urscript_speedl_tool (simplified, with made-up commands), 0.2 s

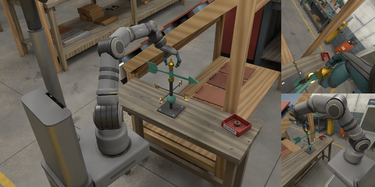R 112 718 1238, 0 100 0, 94 0 -35, 40, tips 12 13 104, 18 65 105, 4 65 105. Base. Camera 1758, -4 58 81, 100 6 0

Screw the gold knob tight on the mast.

speedl(in_tool([0.000, 0.001, 0.006, 0.02, -0.02, -2.06]), a=5)
rq_move(132)
set_thumb([0.000, 0.000, 0.000])
set_index([0.000, 0.000, 0.000])
set_middle([0.000, 0.000, 0.000])
set_base([0.000, 0.000, 0.00])
